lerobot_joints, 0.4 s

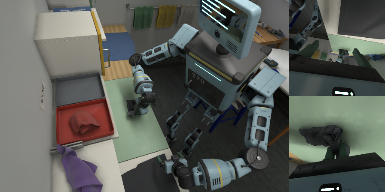R joints 71 40 -77 112 40 -101 81, 432 -237 29, 17 -32 -93, 27 92 -27, 14. L joints 87 34 -83 68 123 -76 -97, 501 134 79, -36 -66 -67, 88 -48 0, 110. Torso joints 443. Base. Camera 923 271 1012, -49 -45 -75, -75 66 10
{"right_j1.pos": 70.8, "right_j2.pos": 40.3, "right_j3.pos": -76.6, "right_j4.pos": 111.6, "right_j5.pos": 39.7, "right_j6.pos": -101.3, "right_j7.pos": 81.2, "right_grip.pos": 13, "left_j1.pos": 86.6, "left_j2.pos": 34.2, "left_j3.pos": -82.9, "left_j4.pos": 67.9, "left_j5.pos": 122.9, "left_j6.pos": -75.6, "left_j7.pos": -97.4, "left_grip.pos": 100, "t1.pos": 442.8, "forward.pos": 0.0, "left.pos": 0.0, "turn_left.pos": 0.0}

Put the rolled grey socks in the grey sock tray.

{"right_j1.pos": 70.7, "right_j2.pos": 42.7, "right_j3.pos": -73.4, "right_j4.pos": 116.5, "right_j5.pos": 40.3, "right_j6.pos": -100.9, "right_j7.pos": 84.3, "right_grip.pos": 7, "left_j1.pos": 86.7, "left_j2.pos": 34.3, "left_j3.pos": -82.9, "left_j4.pos": 68.0, "left_j5.pos": 122.9, "left_j6.pos": -75.6, "left_j7.pos": -97.3, "left_grip.pos": 100, "t1.pos": 442.8, "forward.pos": 0.1, "left.pos": 0.0, "turn_left.pos": 0.0}
